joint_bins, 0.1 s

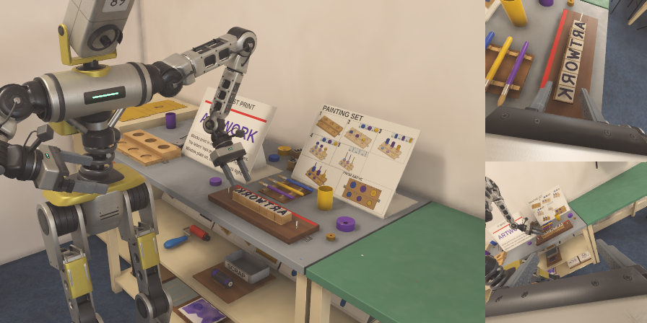R joints 23 46 0 115 -67 84 -32, 388 -172 1141, 10 92 -38, 97 -18 -18, 110. L joints -8 110 -87 133 -66 -51 -30, 167 418 884, 64 2 -77, 3 -100 0, 52. Torso joints 479. Base. Camera 1381 -580 1579, -71 59 -37, 64 77 0

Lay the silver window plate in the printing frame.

128 128 128 128 128 128 128 255 127 133 120 129 128 122 139 172 128 128 128 128
